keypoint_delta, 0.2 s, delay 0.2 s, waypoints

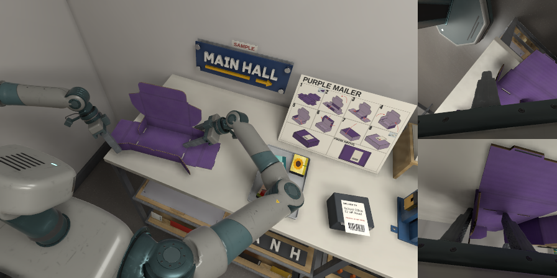R -84 906 698, -77 62 14, -19 -2 -98, 69. L -374 881 619, 35 91 -21, -35 33 87, 0. Base. Camera 924, 1 79 61, 100 -1 0

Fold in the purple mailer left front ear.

R495513497502504494506507502 L504504556508498503517495509 B500500500
